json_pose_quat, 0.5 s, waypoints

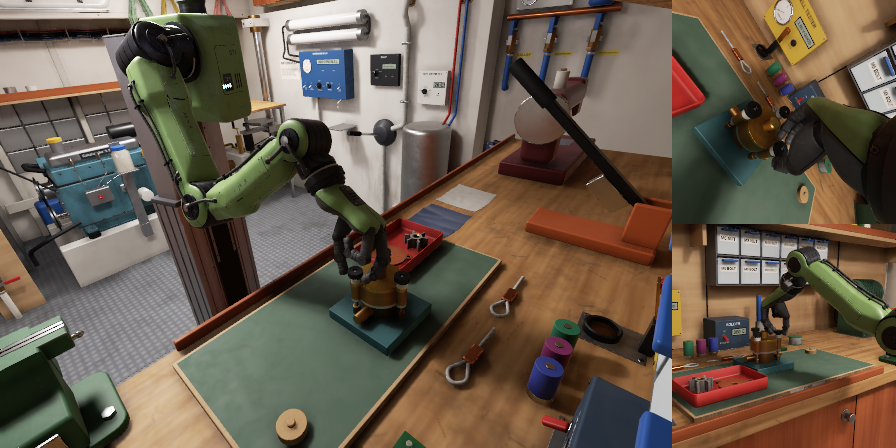R 593 -308 1022, -1 -30 -96, 100 -6 1, 28, tips 15 25 124, 24 68 125, 7 69 125, -10 40 66. Camera 772 -700 1347, -41 77 -48, 90 44 -6
{"arm": {"position": [0.593, -0.308, 1.022], "rotation": [0.104, 0.720, 0.678, -0.107], "gripper": 0.028, "thumb": [0.015, 0.025, 0.124], "index": [0.024, 0.068, 0.125], "middle": [0.007, 0.069, 0.125], "ring": [-0.010, 0.040, 0.066]}}

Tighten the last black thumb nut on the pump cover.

{"arm": {"position": [0.593, -0.307, 1.022], "rotation": [0.116, 0.702, 0.693, -0.117], "gripper": 0.019, "thumb": [0.015, 0.030, 0.124], "index": [0.024, 0.064, 0.125], "middle": [0.007, 0.064, 0.125]}}
